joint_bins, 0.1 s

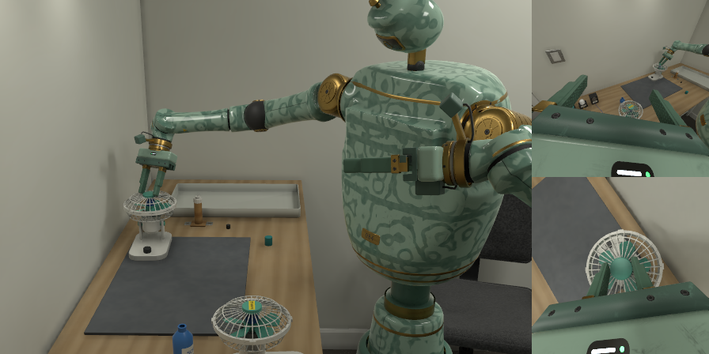R joints 24 70 -10 49 125 -90 133, 421 -655 981, 43 29 -86, 56 -83 0, 38. L joints 22 64 13 114 -76 73 -70, 434 287 1307, 46 -87 -17, -88 -41 -24, 110. Torso joints 407. Camera 1042 944 1579, -51 -80 -31, -84 54 0

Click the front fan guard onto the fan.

129 127 128 127 127 128 127 0 128 128 128 128 128 128 128 255 128
